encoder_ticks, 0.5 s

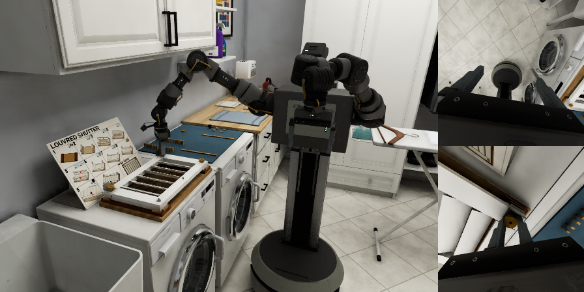R joints -25 132 -39 95 -17 32 -24, 328 -701 86, 0 -1 -100, -69 -72 1, 25. L joints 133 -16 -148 46 -74 76 140, 606 60 336, 0 0 -100, 0 -100 0, 110. Torso joints 690. Base. Camera 1558 152 692, -85 -37 -37, -40 92 0
1762,3550,1599,3132,1850,2413,1779,25,3558,1863,369,2571,1207,2912,3642,110,690,0,0,2048

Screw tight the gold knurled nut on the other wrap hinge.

1827,3483,1675,3116,1680,2395,2373,17,3558,1863,372,2572,1204,2909,3641,110,690,0,0,2048
